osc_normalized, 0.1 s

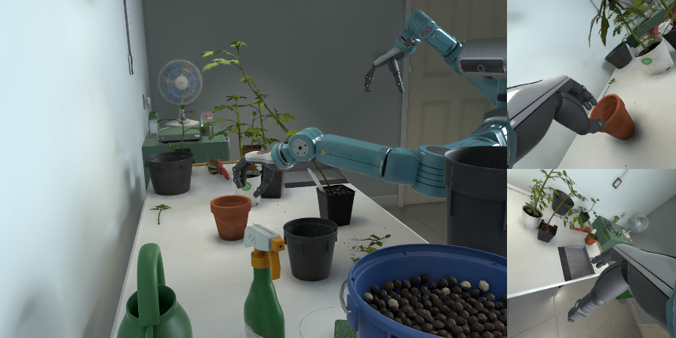R 539 15 352, 0 0 -100, 100 0 0, 96, tips 15 -12 123, 21 106 124, 4 106 125. L 629 609 147, 42 4 -91, -90 -8 -42, 33, tips 15 -23 125, 21 -70 126, 4 -71 125. Camera -123 1473 484, 63 -74 -24, -77 -64 -4

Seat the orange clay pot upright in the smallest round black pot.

[0.000, 0.000, 0.000, 0.000, 0.000, 0.000, -1.00, 0.000, 0.000, 0.000, 0.000, 0.000, 0.000, 0.000, 0.000, 0.000, 0.030, 0.003, -0.008, -0.005, -0.023, -0.008, 0.31, 0.000, 0.000, 0.000, 0.000, 0.000, 0.000, 0.000, 0.000, 0.000]
